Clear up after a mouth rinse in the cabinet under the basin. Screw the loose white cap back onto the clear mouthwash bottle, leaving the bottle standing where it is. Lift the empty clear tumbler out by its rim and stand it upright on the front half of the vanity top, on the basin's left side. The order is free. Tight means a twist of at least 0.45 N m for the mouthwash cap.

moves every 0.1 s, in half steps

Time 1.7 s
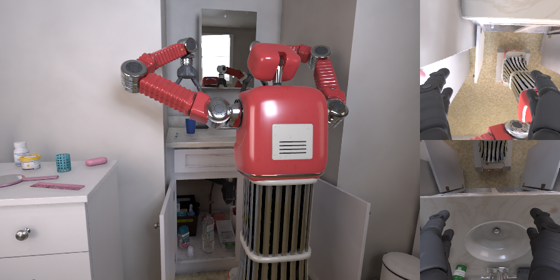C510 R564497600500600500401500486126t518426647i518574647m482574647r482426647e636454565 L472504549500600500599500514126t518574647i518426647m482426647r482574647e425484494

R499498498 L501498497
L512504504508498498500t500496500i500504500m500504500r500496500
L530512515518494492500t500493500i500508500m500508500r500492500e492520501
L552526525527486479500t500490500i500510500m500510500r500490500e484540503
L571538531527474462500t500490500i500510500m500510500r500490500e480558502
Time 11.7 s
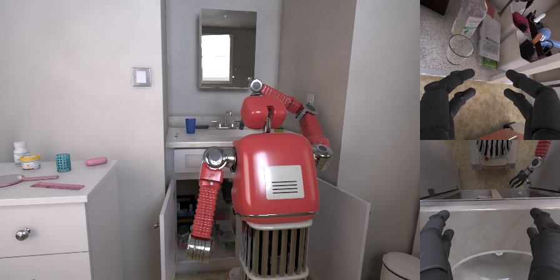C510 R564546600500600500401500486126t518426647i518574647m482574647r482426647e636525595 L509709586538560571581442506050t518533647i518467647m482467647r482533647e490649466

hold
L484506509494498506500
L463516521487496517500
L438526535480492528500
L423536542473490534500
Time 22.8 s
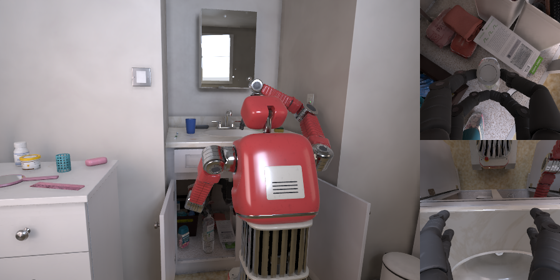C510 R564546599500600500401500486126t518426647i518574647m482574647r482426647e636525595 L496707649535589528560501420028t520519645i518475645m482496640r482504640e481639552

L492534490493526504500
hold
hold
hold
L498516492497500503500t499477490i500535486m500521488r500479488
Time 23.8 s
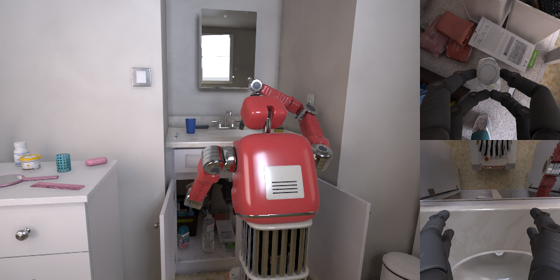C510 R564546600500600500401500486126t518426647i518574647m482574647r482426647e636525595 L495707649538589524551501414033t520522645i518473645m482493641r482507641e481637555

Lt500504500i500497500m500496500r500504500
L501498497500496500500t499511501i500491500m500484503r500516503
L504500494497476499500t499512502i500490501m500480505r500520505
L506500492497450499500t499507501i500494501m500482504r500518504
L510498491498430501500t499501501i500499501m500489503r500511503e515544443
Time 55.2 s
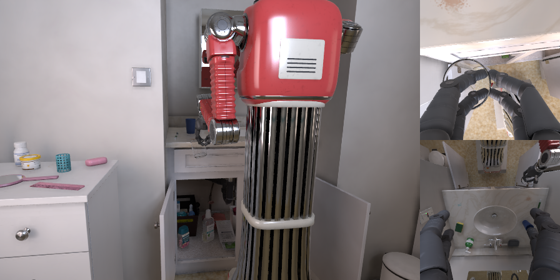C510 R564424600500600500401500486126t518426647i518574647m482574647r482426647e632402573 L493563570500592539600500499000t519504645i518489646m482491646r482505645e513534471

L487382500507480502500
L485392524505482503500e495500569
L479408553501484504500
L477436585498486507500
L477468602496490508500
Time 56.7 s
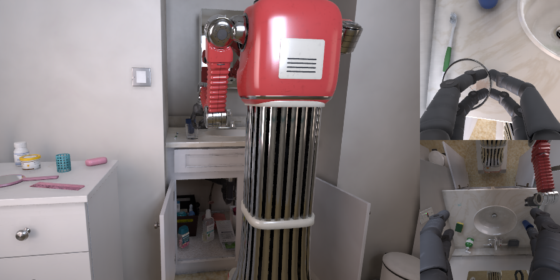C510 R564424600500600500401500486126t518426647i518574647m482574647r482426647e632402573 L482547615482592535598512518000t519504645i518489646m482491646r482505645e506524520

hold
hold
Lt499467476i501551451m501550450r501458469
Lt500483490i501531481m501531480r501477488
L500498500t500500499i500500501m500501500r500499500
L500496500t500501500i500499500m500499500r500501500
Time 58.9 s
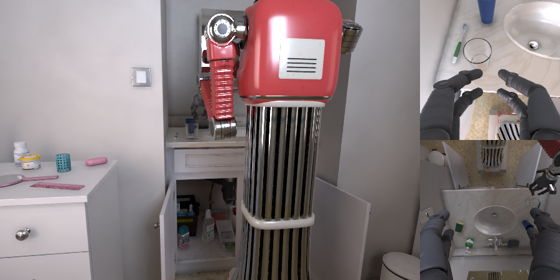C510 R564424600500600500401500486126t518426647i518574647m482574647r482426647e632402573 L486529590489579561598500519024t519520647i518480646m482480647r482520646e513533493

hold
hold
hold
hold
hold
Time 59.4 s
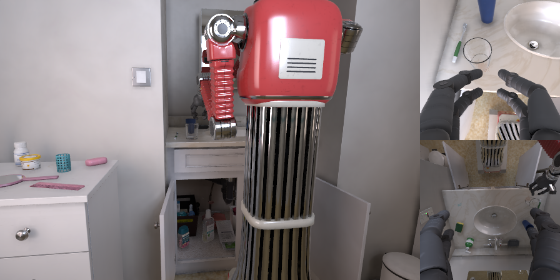C510 R564424600500600500401500486126t518426647i518574647m482574647r482426647e632402573 L486529590489579560598500519024t519520647i518480646m482480647r482520646e513533493

hold
hold
hold
hold
hold
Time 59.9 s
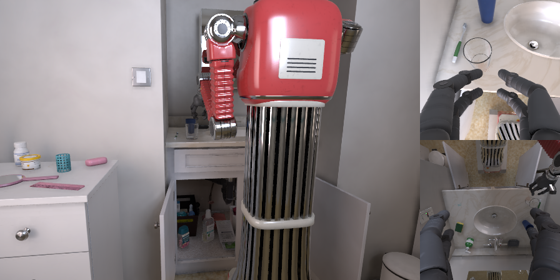C510 R564424600500600500401500486126t518426647i518574647m482574647r482426647e632402573 L486529590489579560598500519024t519520647i518480646m482480647r482520646e513533493

done
